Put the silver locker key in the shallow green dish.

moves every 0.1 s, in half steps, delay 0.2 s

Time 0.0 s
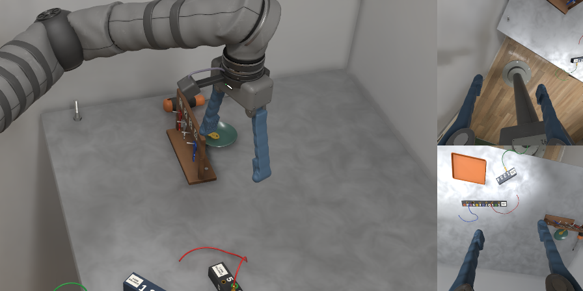C541 R517699477500600500438500578124e444664504 L396674533500600500562500421124e327576499

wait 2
Re506516497
R500500500500500500460e508524495
R499512510501488492460e494550500
R496530528500468480460e467580505
R490550547497444466460e435620507
R485564563494424455460e412656497
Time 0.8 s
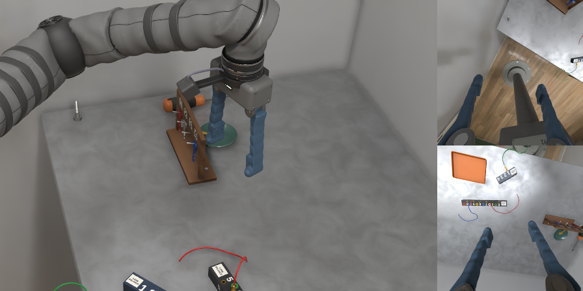C541 R517700478503600500434502575068e444670504 L396674533500600500562500421124e327576499

R478572574488412449471
R473574580482406446500
R469574584476406448500e410702422
R465572585472406450500e428700394
R461570587466408453500e459692366
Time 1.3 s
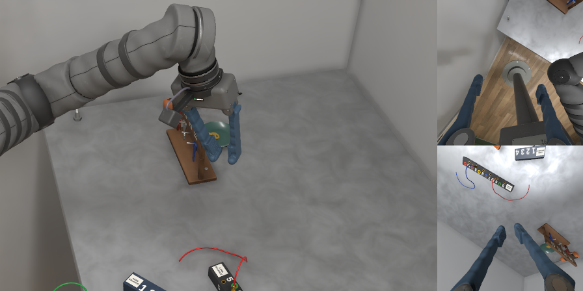C541 R514713492535594502410533529020e426704499 L396674533500600500562500421124e327577499

R456570591462410455500e478670354
R452568590457414458500e487638359
R448570590455416462500e490606373
R447566590451418466500e493578395
R447564590448420470500
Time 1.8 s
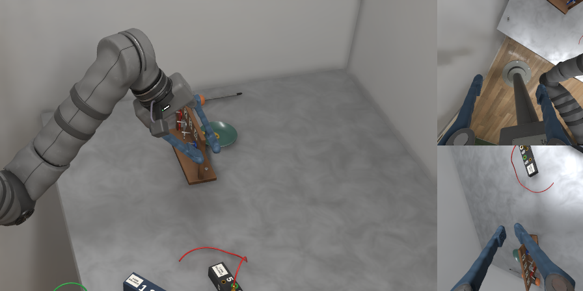C541 R506725509560580507426558465020e419735474 L396674533500600500562500421124e327577499

R448560590448422474500
R448558590446424476500
R448556590446426478500
R448556592445428479500
R450556592445428483500
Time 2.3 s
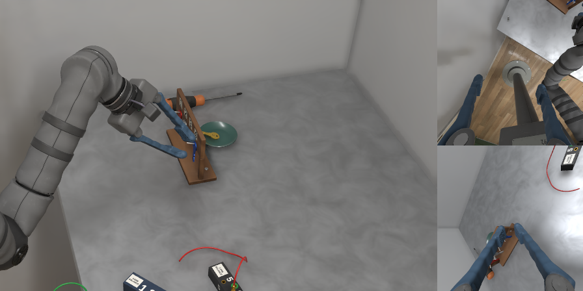C541 R495737526568572513468545417020e418743462 L396674533500600500562500421124e327576499

R452556594447428486500
R460556591449432486500
R471554590455440486500
R490548577465452487500e533488513
R509540561475464490500
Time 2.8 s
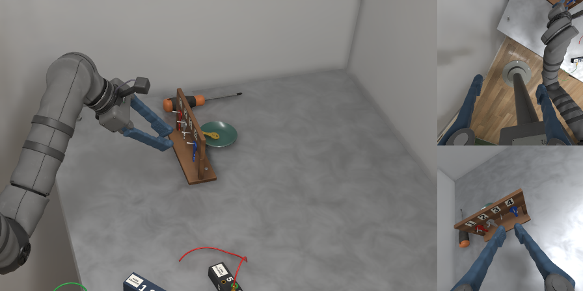C541 R486749544568571519514513402020e420743462 L396674533500600500562500421124e327576499

R519528538485476493500
hold
R509506509
hold
hold
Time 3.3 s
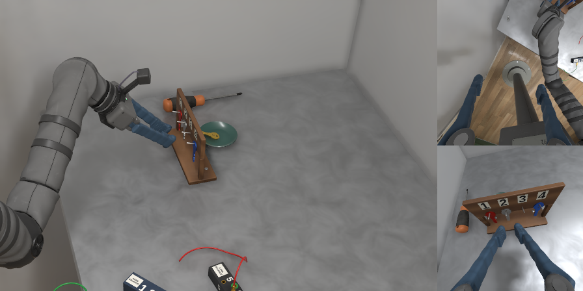C541 R488754552568570522531500405020e424741463 L396674533500600500562500421124e327576499

hold
R504500500
R520504504
R537508509
R547506512
R547504514
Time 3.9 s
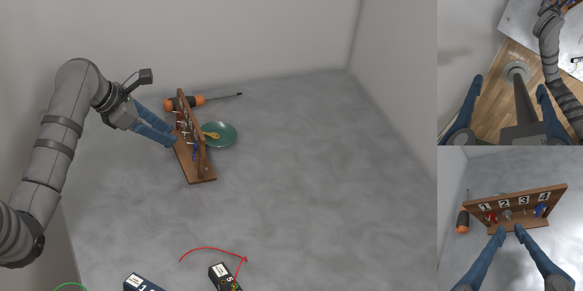C541 R490755553568570522531500405020e426741464 L396674533500600500562500421124e327576499

R533500509
hold
hold
R502500502500500500480
hold
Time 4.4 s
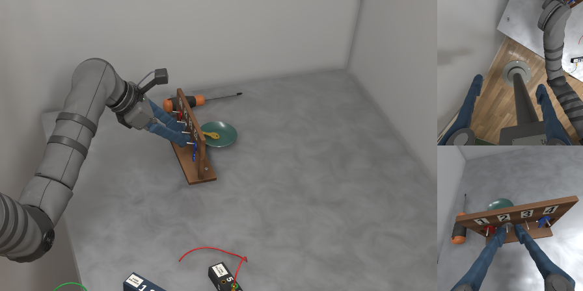C541 R496755554568570522531500405020e429739465 L396674533500600500562500421124e327576499

hold
R500500500
hold
hold
hold
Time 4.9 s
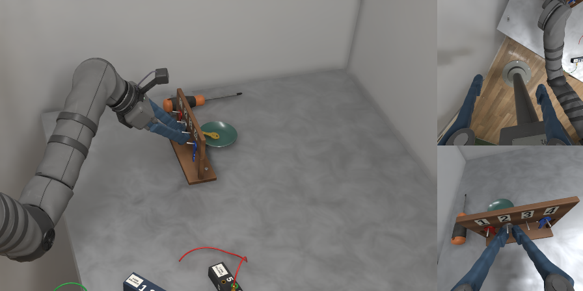C541 R496755555568570522531500405006e429739466 L396674533500600500562500421124e327576499

hold
R490496497
R481490492
R465486489
R455478484502502500500
R449464484507512509500
R453446484513524517500
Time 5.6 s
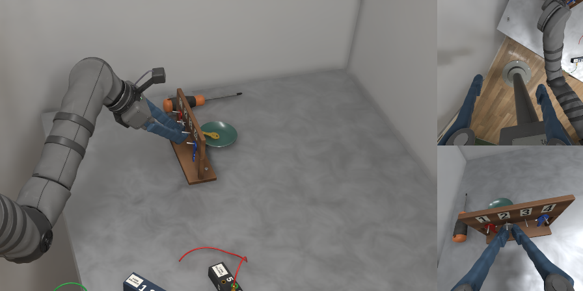C541 R493754554568570522531500405006e427740465 L396674533500600500562500421124e327576499

R469428491518532526500e481468555
R486416499520538530500e496452572
R507412509519538532500
R523412516519540534500
R536420523521540534500
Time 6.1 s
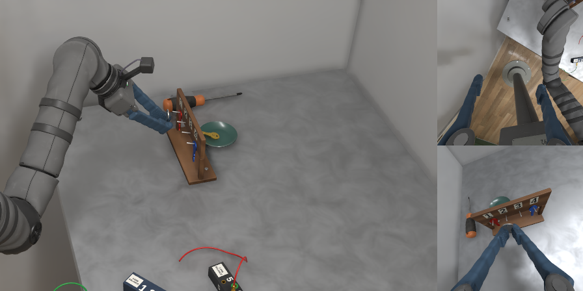C541 R487742551562576519514513402006e423735473 L396674533500600500562500421124e327576499

R548426530521540532500
R557438535521538532500
R565450539522538530500
R573470542522538530500
R577490544524538530500
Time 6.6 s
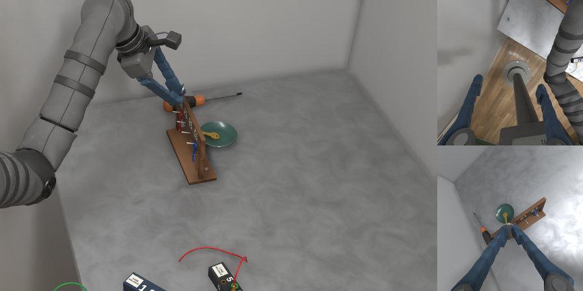C541 R495728556549586515484526405006e431718488 L396674533500600500562500421124e327576499

R577514544524538530500
R573536544524538530500
R563556539524538530500
R553570534524538530500
R542580529526540530500
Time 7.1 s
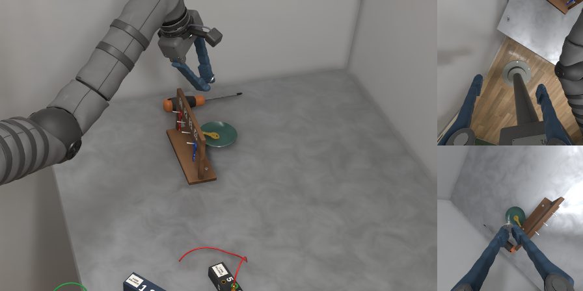C541 R509728565534593516454531417006e442703495 L396674533500600500562500421124e327576499

R532588525526540530500
R524594520524540528500
R519596516524540528500
R513596511524538528500
R507592507522536528500
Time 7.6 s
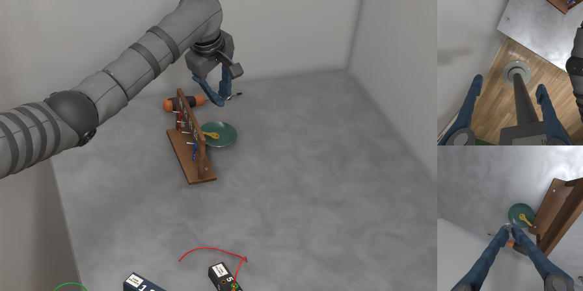C541 R516744570520595523428530437006e448697495 L396674533500600500562500421124e327576499

R504568502516526521500
R502540502
hold
R500506500
hold
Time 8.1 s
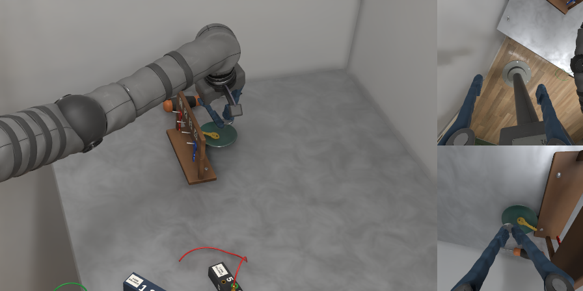C541 R517757571511594531414525455006e451699493 L396674533500600500562500421124e327576499

hold
R500516504
R501528508
R501532508
R502524506500500500510
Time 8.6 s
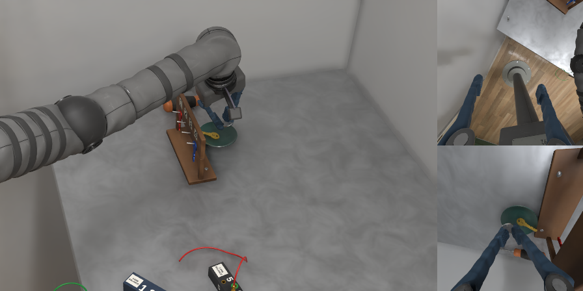C541 R517759571511594531414524456006e451698492 L396674533500600500562500421124e327576499

hold
hold
hold
hold
hold
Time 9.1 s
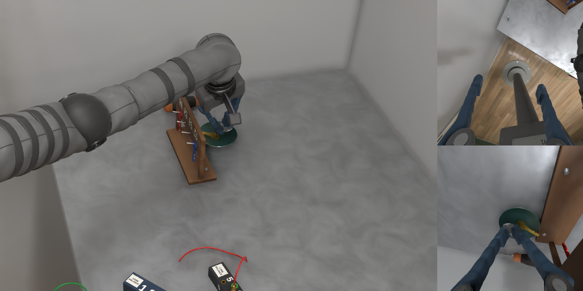C541 R518762572511594531414524456013e452697492 L396674533500600500562500421124e327576499

hold
hold
R500482500
R500460500500500500525
R500422500e492496505
R500390500500500500540e495486510
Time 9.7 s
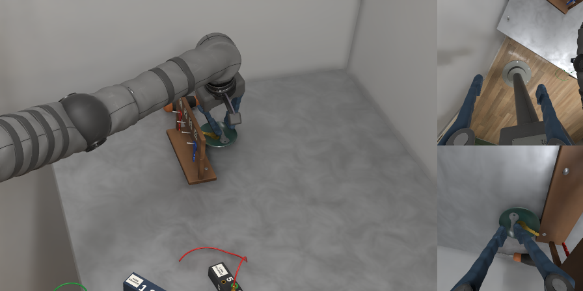C541 R518760572511594531414524456016e452697492 L396674533500600500562500421124e327576499

R500368500500500500540e499474512
R498358500500500500540e505460514
R498364500500500500540
R498378500500500500540
R500414500500500502535
